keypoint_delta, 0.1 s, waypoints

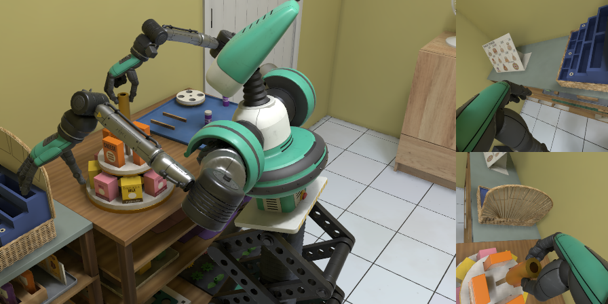R -303 668 1412, 0 100 -3, -98 -1 -21, 26, tips 15 27 124, 23 68 125, 7 68 125, -10 43 56, -22 42 51. L -380 664 959, 1 100 -1, 99 -1 16, 96, tips 15 12 123, 21 -106 124, 4 -106 125, -13 -107 122, -28 -104 102. Base. Camera 1753, 1 52 86, 100 -2 0

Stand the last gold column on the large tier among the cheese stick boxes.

R500506500486501497514501503t501511497i499495499m500495498r500499500l501499500 L500500500499501499499500500
